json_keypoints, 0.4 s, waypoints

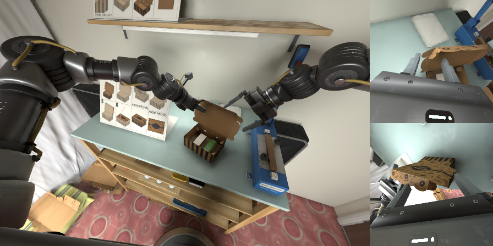R 529 -159 182, 12 60 -79, -42 -69 -59, 110. L 616 -13 157, 40 -62 -67, -80 -59 8, 54. Base. Camera 134 8 511, 72 7 -69, 10 -100 0
{"right": {"points": [514.2, -230.9, 276.8, 556.2, -114.2, 219.9, 501.1, -203.9, 143.6]}, "left": {"points": [568.1, 62.1, 237.7, 586.1, -34.5, 159.6, 645.4, 9.3, 154.0]}, "base": [0.0, 0.0, 0.000]}

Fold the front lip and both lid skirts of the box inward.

{"right": {"points": [513.7, -227.4, 273.6, 550.6, -111.0, 215.8, 501.2, -197.9, 142.4]}, "left": {"points": [564.8, 58.4, 237.9, 583.2, -38.3, 159.9, 642.3, 5.7, 154.4]}}
